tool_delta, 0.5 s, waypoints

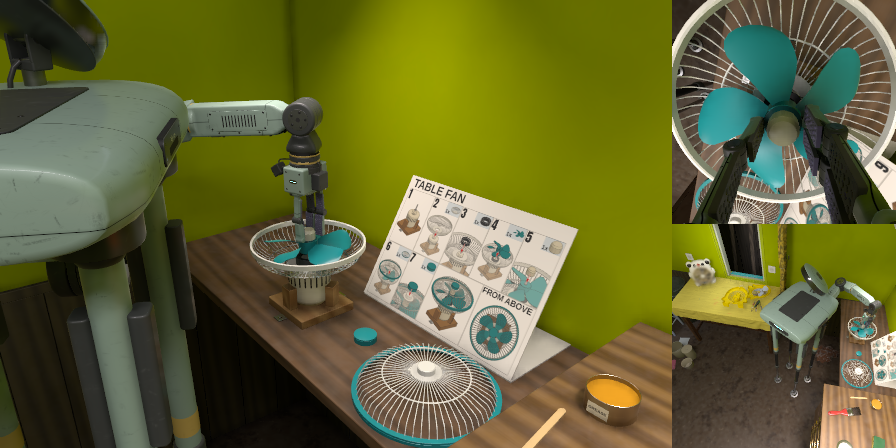R -69 474 1119, 0 100 0, 57 0 82, 41. Base. Camera 664, -1 38 92, 100 2 0

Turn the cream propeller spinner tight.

R501499500500500494460 B500500500
